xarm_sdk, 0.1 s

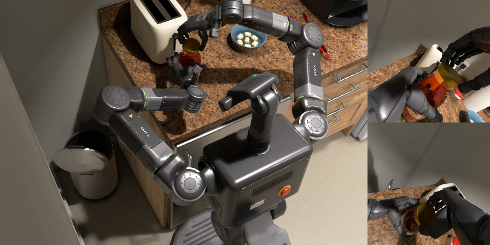R 520 -62 1119, 5 5 -100, 79 61 7, 59, tips 16 11 125, 22 85 125, 4 85 125, -12 78 122, -27 79 109. L 523 -58 1029, 55 -78 -29, -82 -57 0, 96, tips 15 12 123, 21 -105 124, 4 -106 125, -13 -107 122, -28 -105 102. Camera -423 543 2217, 49 -31 -82, -48 -88 5
right.set_servo_cartesian([520.2, -61.6, 1118.6, 175.8, -0.3, 127.6])
right.set_gripper_position(521)
right.move_thumb(15.9, 10.9, 124.6)
right.move_index(21.8, 84.8, 125.5)
right.move_middle(3.9, 84.6, 125.4)
right.move_ring(-12.3, 77.6, 121.8)
right.move_little(-27.4, 79.4, 109.0)
left.set_servo_cartesian([522.9, -57.8, 1028.6, 179.3, -72.9, -54.2])
left.set_gripper_position(850)
left.move_thumb(15.0, 11.9, 123.1)
left.move_index(21.5, -105.4, 124.3)
left.move_middle(3.8, -106.2, 125.4)
left.move_ring(-12.6, -106.8, 121.5)
left.move_little(-28.4, -104.6, 102.1)

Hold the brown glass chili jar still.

right.set_servo_cartesian([520.0, -61.5, 1118.8, 175.8, -0.2, 127.6])
right.set_gripper_position(393)
right.move_thumb(18.7, 47.0, 116.4)
right.move_index(20.7, 61.8, 122.3)
right.move_middle(4.7, 71.1, 123.1)
right.move_ring(-12.3, 77.4, 121.7)
right.move_little(-27.4, 79.2, 109.0)
left.set_servo_cartesian([522.4, -57.7, 1029.0, 179.2, -73.0, -54.2])
left.move_thumb(15.0, 11.4, 123.5)
left.move_index(21.4, -105.5, 124.6)
left.move_middle(3.9, -105.6, 125.3)
left.move_ring(-12.5, -106.0, 121.3)
left.move_little(-28.4, -105.0, 102.2)
